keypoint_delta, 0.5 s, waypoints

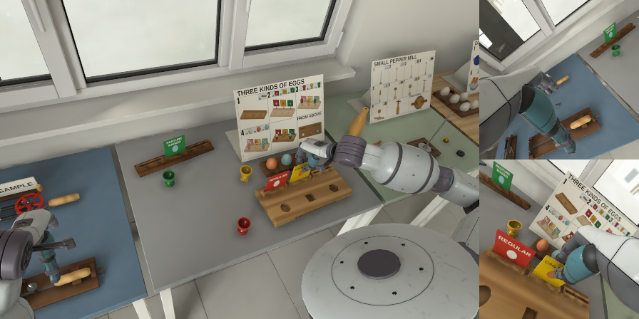R 336 897 780, -2 100 9, -46 -9 88, 0, tips 22 49 154, 30 68 155, 6 68 155. L -371 761 347, 0 100 0, 41 0 -91, 119, tips 21 14 152, 30 -130 154, 6 -130 154. Base. Camera 1022, 8 75 66, 99 -10 0

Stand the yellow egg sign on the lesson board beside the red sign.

R504512502496501498496501498t503518494i499490496m500493497 L500500500 B500500500
